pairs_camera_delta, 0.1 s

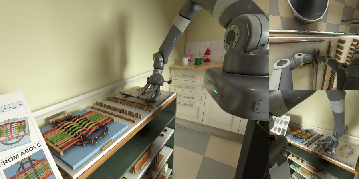R 115 73 926, -18 98 0, -54 -10 -83, 10, tips 0 -18 158, 30 125 157, 0 16 161, -30 124 157. Base. Camera 390, -4 -95 -31

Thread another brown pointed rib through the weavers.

position x=+0 y=+0 z=+0 grip=-7 thumb thumb_x=+0 thumb_y=+5 thumb_z=+0 index index_x=+0 index_y=-1 index_z=+1 middle middle_x=+0 middle_y=-6 middle_z=+0 ring ring_x=+0 ring_y=+0 ring_z=+0 | base forward=+0 left=+0 turn_left=+0.0
